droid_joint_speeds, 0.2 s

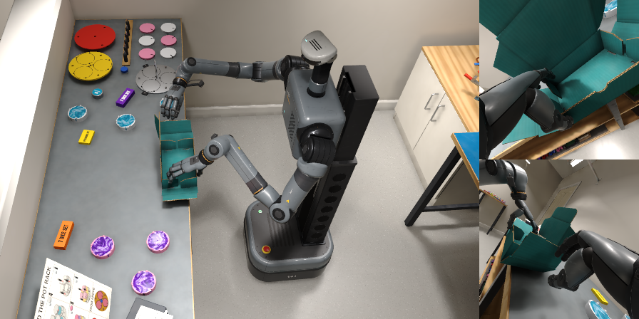R joints 15 45 -1 94 112 -65 -60, 583 -223 952, 21 60 -77, 35 69 63, 41, tips 17 18 123, 26 75 125, 6 76 124, -15 76 121. L joints 16 17 -36 119 -3 -92 44, 523 80 909, 3 0 -100, -100 -1 -3, 96, tips 22 -13 123, 32 -129 108, 6 -134 107, -20 -130 105. Torso joints 656. Base. Camera 523 1170 2408, -11 -61 -79, -99 11 5

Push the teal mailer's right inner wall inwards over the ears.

[-0.11, -0.27, 0.10, -0.32, 0.21, -0.35, -0.86, 0.57, 0.000, 0.000, 0.000, 0.000, 0.000, 0.000, 0.000, 0.000, 0.000, 0.000, 0.000, 0.000, 0.00, 0.00, 0.00, 0.01, 0.00, 0.00, 0.00, 0.10, 0.000, 0.000, 0.000, 0.000, 0.000, 0.000, 0.000, 0.000, 0.000, 0.000, 0.000, 0.000, 0.001, 0.000, 0.000, 0.00]
